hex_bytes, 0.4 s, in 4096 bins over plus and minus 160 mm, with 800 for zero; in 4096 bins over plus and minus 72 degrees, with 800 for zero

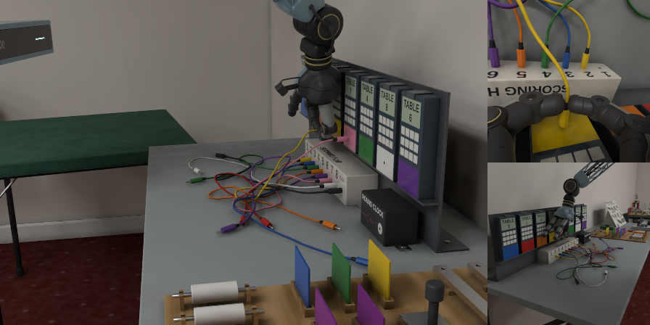R 173 302 1339, 6 94 33, -24 -31 92, 1, tips 0 -16 157, 30 113 166, 0 8 159, -30 113 167. Base. Camera 411, -1 27 96, 100 3 0

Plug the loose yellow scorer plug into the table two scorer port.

75F7FC7F0800800800FFF80080080080077F84980080080080078B83E7FB8007FF
